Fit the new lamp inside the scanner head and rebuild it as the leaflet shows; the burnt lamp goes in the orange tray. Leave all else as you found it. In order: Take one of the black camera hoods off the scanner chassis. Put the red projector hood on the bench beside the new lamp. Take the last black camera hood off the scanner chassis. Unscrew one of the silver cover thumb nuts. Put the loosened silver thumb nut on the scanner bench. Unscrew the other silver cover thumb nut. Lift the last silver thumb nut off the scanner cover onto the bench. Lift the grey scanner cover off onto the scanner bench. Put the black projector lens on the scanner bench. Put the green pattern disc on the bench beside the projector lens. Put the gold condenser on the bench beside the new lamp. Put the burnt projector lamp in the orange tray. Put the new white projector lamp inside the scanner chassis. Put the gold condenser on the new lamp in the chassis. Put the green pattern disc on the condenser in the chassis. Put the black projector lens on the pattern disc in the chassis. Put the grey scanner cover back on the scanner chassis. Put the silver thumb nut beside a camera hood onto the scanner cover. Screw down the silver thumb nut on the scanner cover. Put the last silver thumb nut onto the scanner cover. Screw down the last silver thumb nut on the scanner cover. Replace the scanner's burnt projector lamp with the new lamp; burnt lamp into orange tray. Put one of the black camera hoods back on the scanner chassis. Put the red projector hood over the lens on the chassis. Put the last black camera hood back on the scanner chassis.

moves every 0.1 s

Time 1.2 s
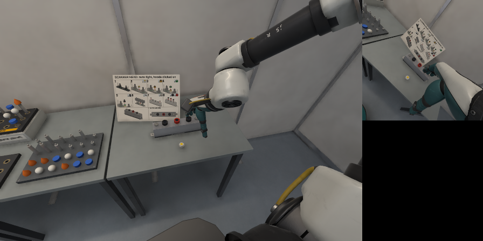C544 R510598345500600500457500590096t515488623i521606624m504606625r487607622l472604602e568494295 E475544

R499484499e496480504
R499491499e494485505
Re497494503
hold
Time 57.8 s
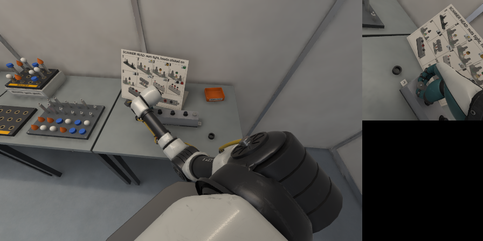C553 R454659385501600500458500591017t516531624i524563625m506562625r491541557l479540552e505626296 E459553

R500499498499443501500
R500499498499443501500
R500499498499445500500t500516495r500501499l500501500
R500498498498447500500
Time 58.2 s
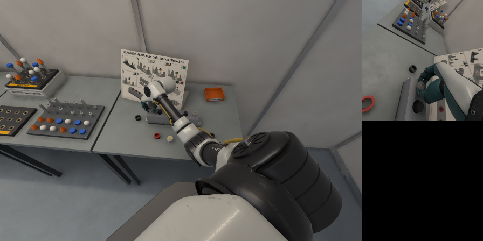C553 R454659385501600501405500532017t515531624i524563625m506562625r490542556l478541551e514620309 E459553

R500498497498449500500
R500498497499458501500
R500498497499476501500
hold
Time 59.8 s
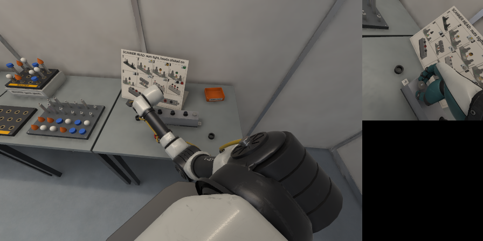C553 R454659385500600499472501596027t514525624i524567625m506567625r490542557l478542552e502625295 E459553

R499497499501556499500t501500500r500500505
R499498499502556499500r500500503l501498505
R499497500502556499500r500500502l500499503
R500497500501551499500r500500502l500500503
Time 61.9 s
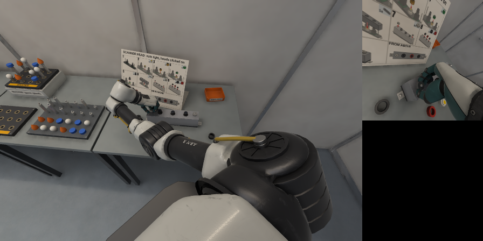C553 R454659385500600500585500552018t515530624i524563625m506562625r490540563l479539557e480605306 E459553

R500498499500464500500r500500497
R501498499500454500500i499491497r500500497l500500498
R500498499500449500500t501516495r500500497l500500498
R500498499500445500500
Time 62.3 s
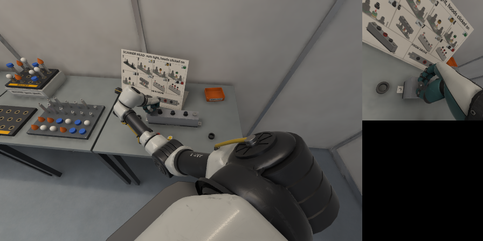C553 R454659385500600499540501592017t516531624i524563625m506562625r490540560l479539554e490619297 E459553

R500498499500443500500t500516495r500501498l500501498
R500498499500443500500
R499498498500443501500
R499498498500443501500r499501498l500501499
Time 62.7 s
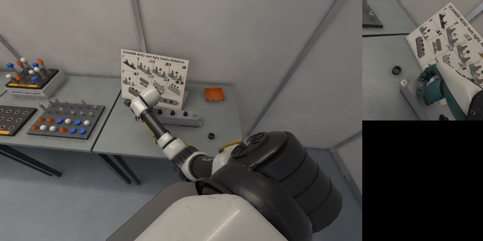C553 R454659385501600500460501592017t516531624i524563625m505562625r491540558l479540552e504625296 E459553

R500498498500443501500
R500498498500444500500
R500499498499445500500t499516495r500502499l500501499
R500498498498447500500
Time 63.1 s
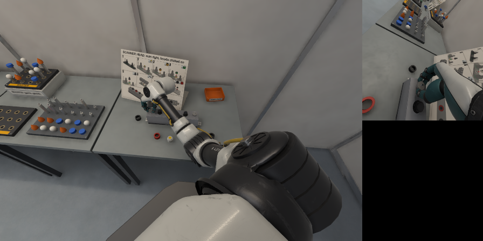C553 R454659385501600501406500534017t515531624i524562625m505562625r490542556l478541551e513620309 E459553

R500498498499449500500
R500498497499456501500
R500497497499475501500
hold
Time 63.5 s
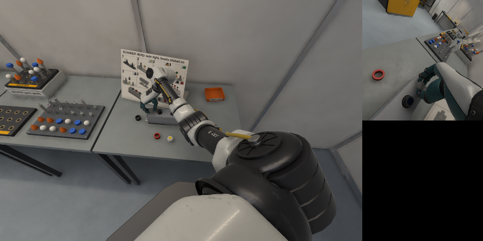C553 R454659385500600500403500476017t514530624i524562625m505562625r490543556l478542551e508609321 E459553

R501498497500499500500
hold
hold
R500498498500503500500t501511497i499495499m500494498
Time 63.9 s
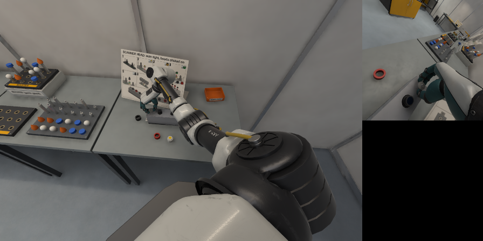C553 R454659385499600500403499474017t514530624i524562625m505562625r490543556l478542551e508608321 E459553

R500498498500509499500t500502500i500499500m500499500
R500498498500526499500t500499500i500502500m500501500
R500498498500543499500t500497500i500504500m500503500
R500499498501553500500t501496500i500504500m500504500
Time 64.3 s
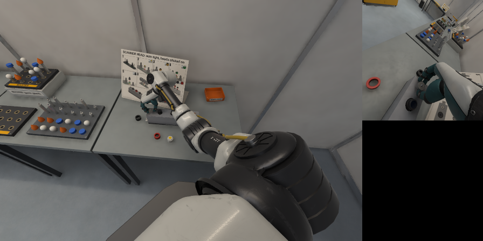C553 R454658385501600499400501509021t513528624i524564625m505565626r490543556l478542551e513616315 E459553

R500498499501556500500t501497500
R499498499501556500500
R499498500501555500500
R499498499502556500500m500501500r500499504l500499503
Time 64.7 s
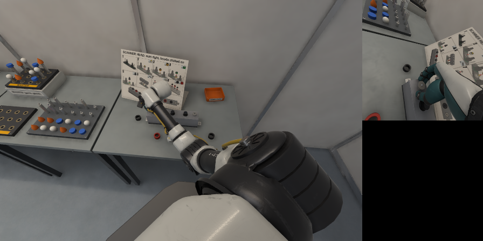C553 R454659385499600499437501578027t514525624i525567625m505567626r490543556l478542551e509625300 E459553

R499498499502556499500t501500500i499501500
R499498499501557499500m501501499r500497504l501498506
R499497500501557499500r500499505l500499503
R500497500501556499500r500499505l500500503
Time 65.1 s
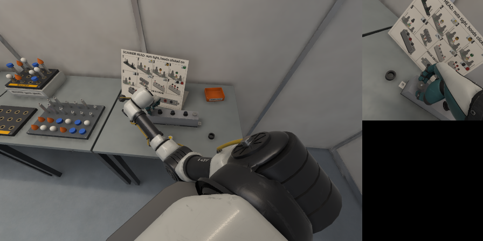C553 R454659385499600499513501599028t515525624i524568625m506568625r490540561l478540556e495623295 E459553

R500497499501555499500r500500504l500500502
R500497499501552499500
R499497499501547499500r500500501
R500496499501537499500r500500501l501500501
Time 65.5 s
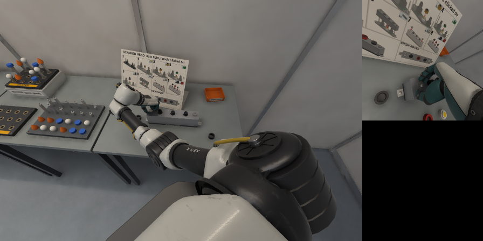C553 R454659385499600500576501565028t515525624i524568625m506568625r490540565l478540558e482610303 E459553

R500496499500521499500
hold
R501498498l500499501
hold
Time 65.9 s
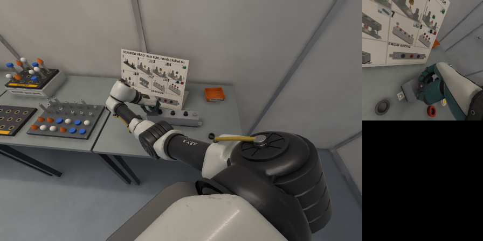C553 R454658385500600500587500549028t515525624i524568625m506568625r490540566l479540559e479604307 E459553

hold
Rt500505500i500496500m500496500
hold
Rt500505500i500495500m500496500
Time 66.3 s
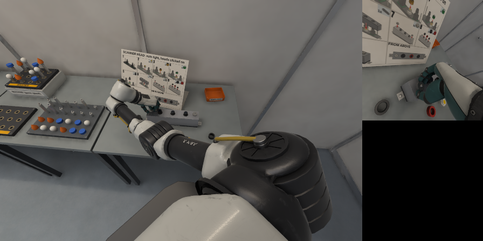C553 R454658385500600500587500549023t515528625i524565625m506565625r490540566l478539560e479604307 E459553

Rt500500499i500495500m500496500
Ri500498500m500496500
Ri500501500m500496501
Rt501502500i500498500m500501500
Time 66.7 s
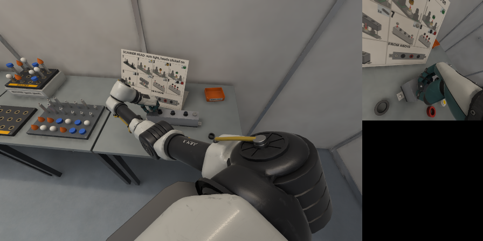C553 R454658385500600500587500550020t515527624i524563626m506562626r490540566l478539560e479604307 E459553

Rt501509499i499495499m500498499r500500499l500500499
Rt501511498i499494498m500497498r500500497l501500497
Rt501511497i499494498m500495498
R500498499500493500500t501511497i499493498r500500497l501501497
R500498499500477500500r500500497l501501497
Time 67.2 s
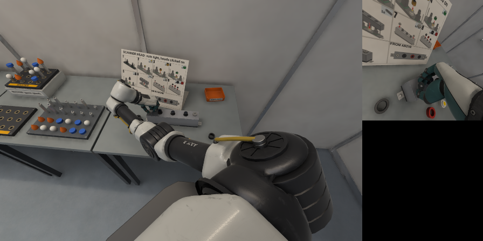C553 R454659385500600499583500556018t515529624i524562625m506562625r490540562l479540556e480605306 E459553

R500498498500463500500t501511497r500500497
R500498498500454500500t501512497m499495498r500500497l500500498
R500498499500448500500t501514496i499492497m499494497r500500497l500500498
R500499499500445500500t501515496i499491497m500493497l500500498
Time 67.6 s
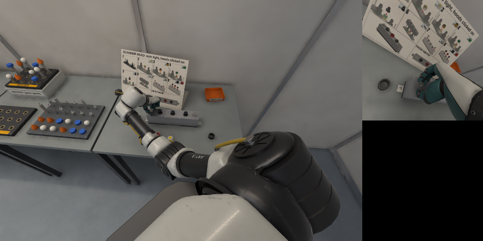C553 R454658385500600499528501596017t515529624i524562625m506561625r490540559l479540553e490619296 E459553

R500499498501443500500r500501498l500501498
R500498498500443501500i498491497
R499498498500443501500
R499499498500442501500i498490497r499501499l500501499
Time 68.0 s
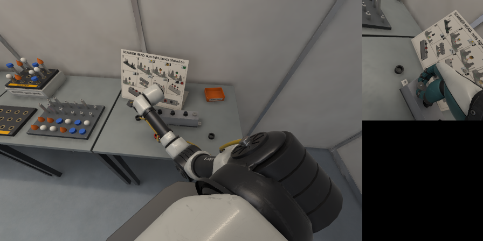C553 R454658385501600500449500586017t515530624i524562625m507562625r490541557l479541551e505625296 E459553

R500499498499443500500
R500498498499444500500
R500499498499445501500r500502499
R500499498498447501500
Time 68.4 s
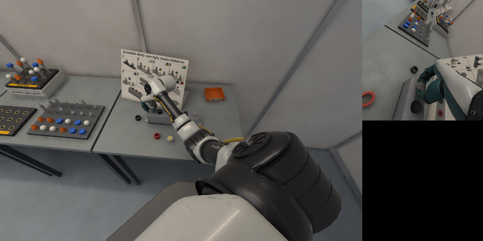C553 R454658385501600501403500523017t515530624i524562625m507561625r490542556l478542551e513620309 E459553

R501498498498448500500
R501497498499458501500
R501496498499477501500
R501495498
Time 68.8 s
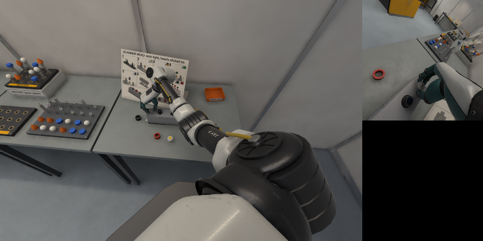C553 R454658385500600500403500475017t514530624i524561625m507561625r490543556l478542551e509609321 E459553

R501496498500499500500
hold
hold
R500490498
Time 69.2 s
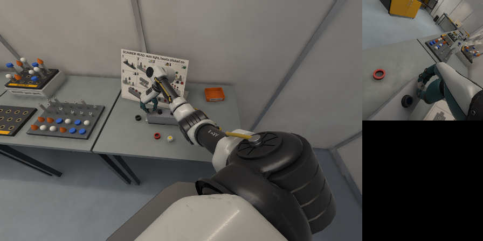C553 R454658385500600500403500475017t514530624i524561625m507562625r490543556l478542551e508608321 E459553

R500482497
R498480494
R494486489
R486496478500502500500
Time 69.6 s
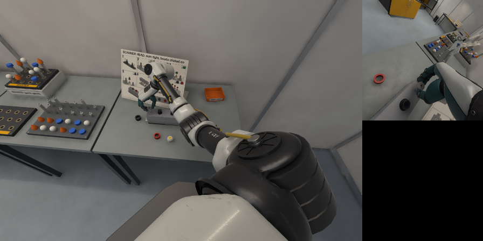C553 R452651382500600500403500475017t514530624i524561625m507562625r490543556l478542551e509610321 E459553

R480507468500503500500t503515495m499493497
R478521464500503500500
R480530467500503500500
R484539473500504500500
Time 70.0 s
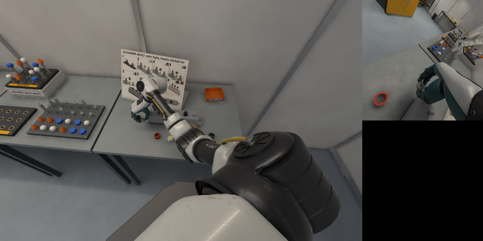C553 R444662369500600500402500480017t514530624i524561625m506561625r490543556l478542551e506618310 E459553

R489543481500504500500
R494539489
R498531495500501500500
R499517498
